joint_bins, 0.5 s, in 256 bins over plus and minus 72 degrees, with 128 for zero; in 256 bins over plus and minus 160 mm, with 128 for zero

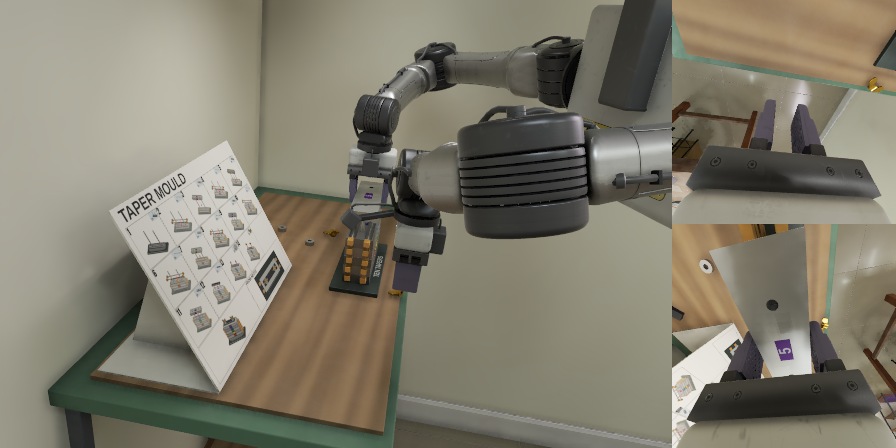R joints 72 77 -92 130 74 -78 -15, 356 -354 177, -1 -1 -100, -94 35 0, 56. L joints 85 10 -109 111 77 -73 82, 374 -39 152, 2 -1 -100, -36 -93 0, 23. Torso joints 405. Base. Camera 658 657 542, -21 -90 -38, -98 19 8

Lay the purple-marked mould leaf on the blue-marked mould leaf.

120 125 124 123 119 136 129 194 128 128 128 128 128 128 128 62 128 128 128 128
